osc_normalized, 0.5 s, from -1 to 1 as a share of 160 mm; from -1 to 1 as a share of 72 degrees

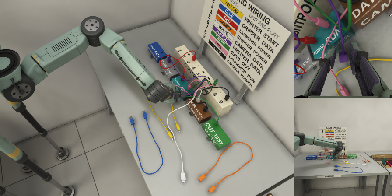R 854 -110 34, 54 34 -77, -35 -74 -58, 30. Base. Camera 523 -655 896, 19 54 -82, 94 -33 0

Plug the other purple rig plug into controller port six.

[0.000, 0.000, 0.000, -0.001, -0.003, 0.000, 1.00, 0.000, 0.000, 0.000]
